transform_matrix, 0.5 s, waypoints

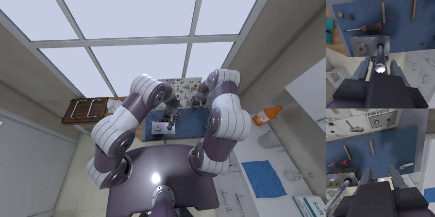R 456 -301 200, 1 0 -100, -1 -100 0, 52. L 353 -90 218, 0 0 -100, -31 -95 0, 60. Base. Camera 12 -8 923, 53 -4 -84, -9 -100 0
right matrix: 1.000 -0.013 0.015 0.456 -0.013 -1.000 -0.003 -0.301 0.015 0.003 -1.000 0.200; gripper: 0.052
left matrix: 0.951 -0.311 -0.003 0.353 -0.311 -0.951 -0.003 -0.090 -0.002 0.003 -1.000 0.218; gripper: 0.060
base: 0.000 0.000 0.000

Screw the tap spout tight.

left matrix: 0.966 -0.258 -0.005 0.353 -0.258 -0.966 0.000 -0.090 -0.005 0.001 -1.000 0.218; gripper: 0.022
